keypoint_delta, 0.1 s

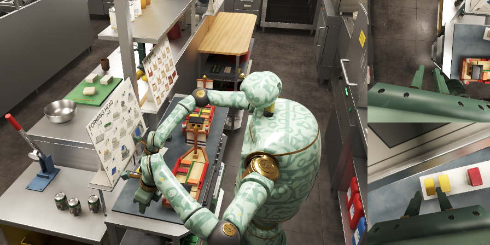R -221 1127 1257, -37 92 16, 38 0 93, 38. L -153 904 805, -23 97 11, 42 0 91, 24. Base. Camera 2081, -1 57 82, 100 2 0

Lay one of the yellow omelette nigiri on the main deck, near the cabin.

R499502500 L500500500 B500500500
